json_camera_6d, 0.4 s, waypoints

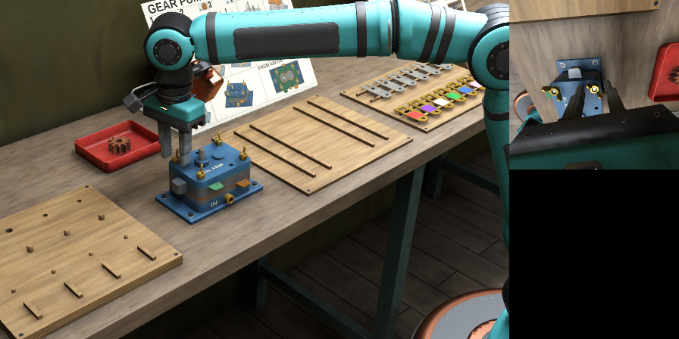R -147 -27 1364, -3 85 53, -79 -34 51, 36. Camera 795, 3 -85 -53
{"arm": {"position": [-0.147, -0.027, 1.364], "rotation": [-0.611, 0.405, -0.680, -0.791, -0.340, 0.508], "gripper": 0.036}}

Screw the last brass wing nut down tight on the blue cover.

{"arm": {"position": [-0.102, -0.087, 1.324], "rotation": [-0.611, 0.405, -0.680, -0.791, -0.340, 0.508], "gripper": 0.076}}
